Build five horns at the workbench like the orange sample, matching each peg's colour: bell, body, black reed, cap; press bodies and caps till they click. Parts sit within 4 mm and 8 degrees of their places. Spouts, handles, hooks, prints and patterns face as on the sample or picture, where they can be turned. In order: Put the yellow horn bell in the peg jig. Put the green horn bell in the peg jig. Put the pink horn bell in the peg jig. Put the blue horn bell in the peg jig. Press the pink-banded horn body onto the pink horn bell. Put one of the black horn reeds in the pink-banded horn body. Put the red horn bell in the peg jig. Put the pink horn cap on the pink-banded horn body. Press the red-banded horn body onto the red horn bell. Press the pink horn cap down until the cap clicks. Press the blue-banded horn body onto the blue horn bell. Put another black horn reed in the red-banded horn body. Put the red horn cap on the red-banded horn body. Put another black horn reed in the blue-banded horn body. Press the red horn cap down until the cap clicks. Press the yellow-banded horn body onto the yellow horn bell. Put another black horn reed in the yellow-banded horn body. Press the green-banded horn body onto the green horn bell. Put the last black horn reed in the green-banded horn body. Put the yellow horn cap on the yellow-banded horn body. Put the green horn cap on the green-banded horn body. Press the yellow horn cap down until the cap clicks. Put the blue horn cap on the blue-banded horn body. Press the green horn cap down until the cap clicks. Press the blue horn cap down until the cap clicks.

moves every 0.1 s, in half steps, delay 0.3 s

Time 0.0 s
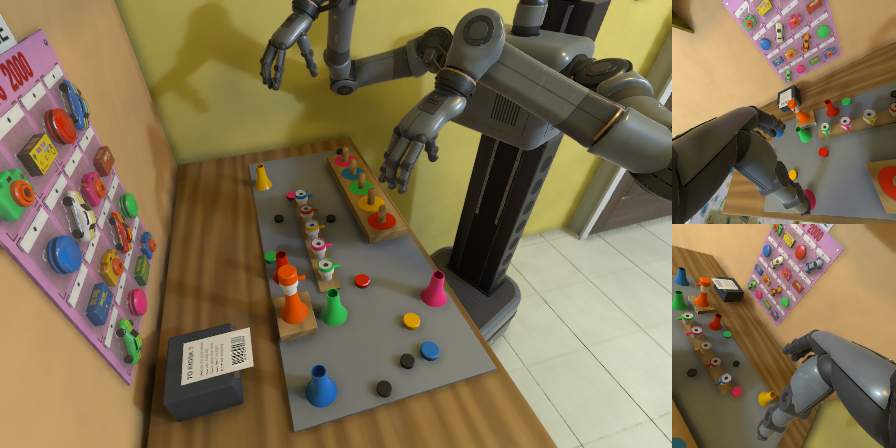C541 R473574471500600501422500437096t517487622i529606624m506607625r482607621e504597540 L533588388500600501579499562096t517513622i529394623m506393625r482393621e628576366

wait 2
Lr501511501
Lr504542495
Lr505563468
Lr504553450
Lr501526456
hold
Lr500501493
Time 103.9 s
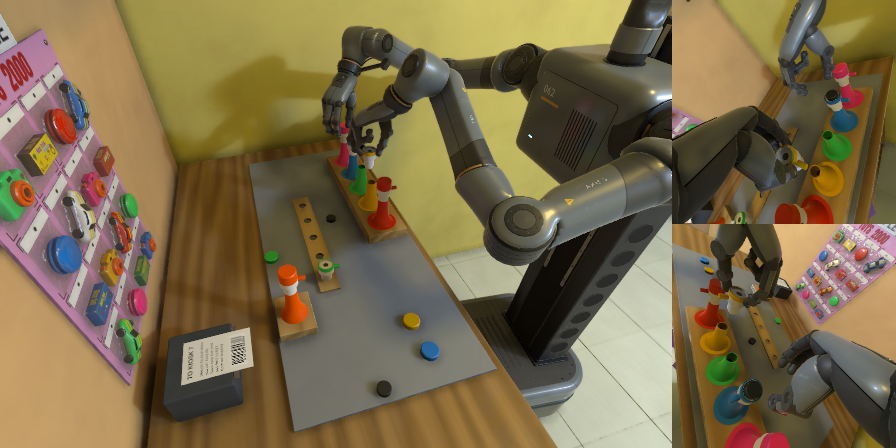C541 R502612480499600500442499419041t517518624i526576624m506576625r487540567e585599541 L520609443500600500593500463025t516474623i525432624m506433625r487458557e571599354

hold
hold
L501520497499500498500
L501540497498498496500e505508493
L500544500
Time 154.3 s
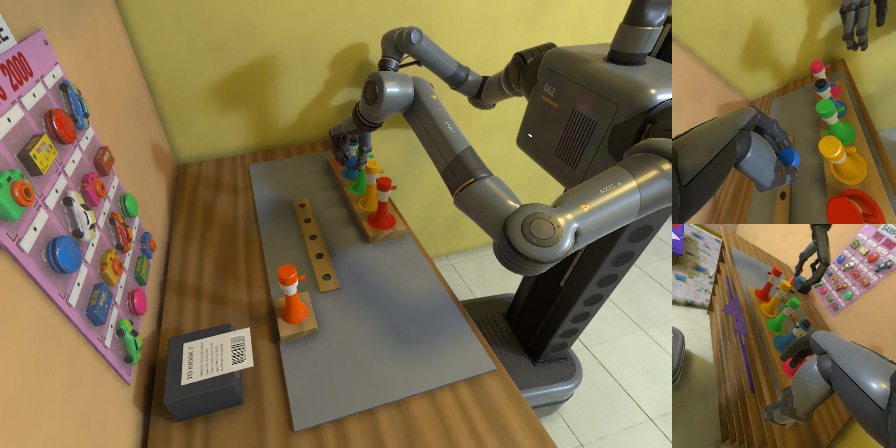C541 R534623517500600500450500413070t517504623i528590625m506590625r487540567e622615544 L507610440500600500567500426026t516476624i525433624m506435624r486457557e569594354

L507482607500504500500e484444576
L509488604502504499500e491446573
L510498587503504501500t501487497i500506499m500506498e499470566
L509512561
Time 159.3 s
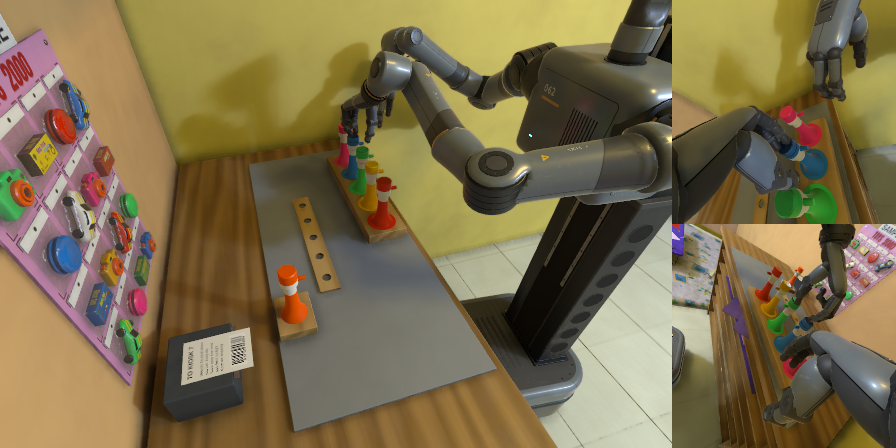C541 R534623517500600500450500413070t517504623i528590625m506590625r487540567e622615544 L515615475499600500563501423041t517482624i526425625m506425625r487460567e565588375

L496540500i500498501
L495544498m500498501
L495546498i500497501m500497501
Li500496502m500496502
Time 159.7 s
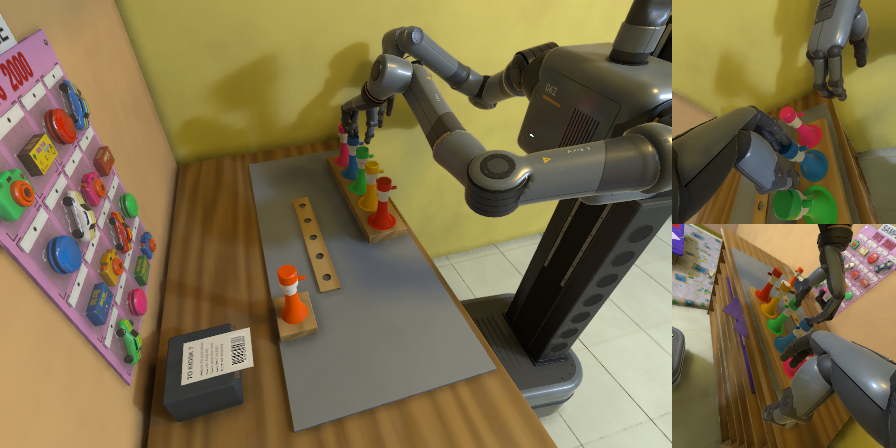C541 R535622517499600500450500413070t517504623i528590625m506590625r487540567e622615544 L515615475498600502563503423039t517482624i526426624m506426623r487460567e566590375

L496542497m500495502
L496532497i500495502
L499522498m500495502
L497522499i500495501m500495502
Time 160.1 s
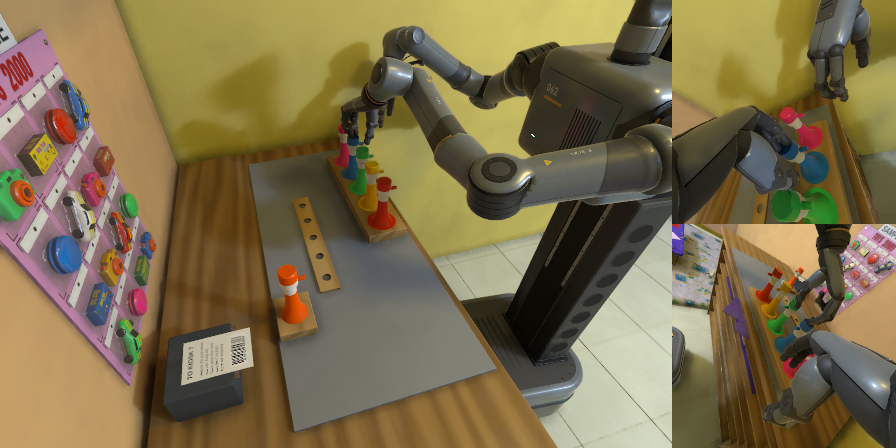C541 R535622517499600500450500413070t517504623i528590625m506590625r487540567e622615544 L515615476497600504563505423039t517482624i526427624m506427623r487460567e566590374

L497522499
hold
Li500495501
R496498502 L498522501
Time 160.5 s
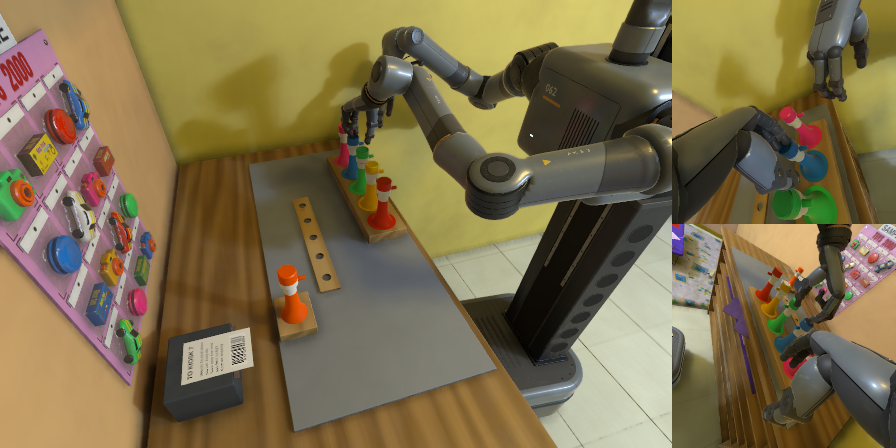C541 R534623517499600500450500413070t517504623i528590625m506590625r487540567e622615544 L515615475498600503563503423041t517482624i526425625m506425624r487460567e566590374

R504482507 L498512501
R515460510 L500500500
R526436511e504474516 L500494500m500497501
R539420509e514454527 L501484502i500499500e497482504
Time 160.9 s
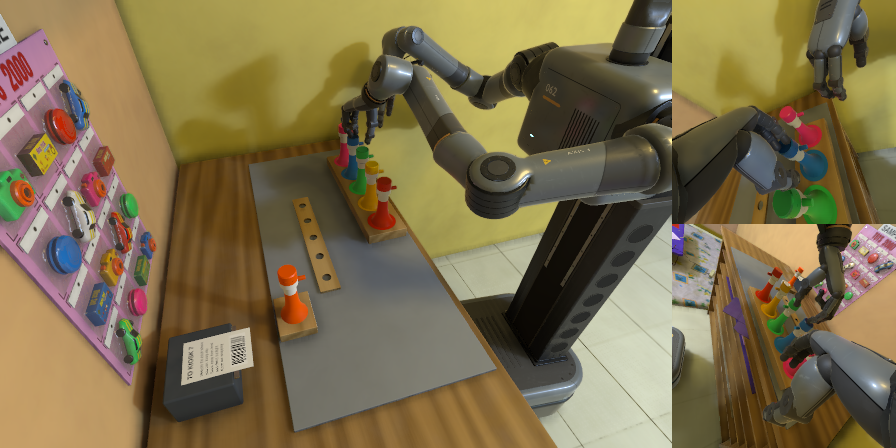C541 R535622517500600500450500413070t517504623i528590625m506590625r487540567e622615544 L515615475498600502563503423042t517482624i526424625m506424625r487460567e566589374

R548412506e524442528 L503470501i500503499m500499500
R548418502e526442525 L508458498i500504499m500503499
R538436500e521450518 L522446502
R526456498e512472510 L535438506t500503500i500498500m500499499e495462498
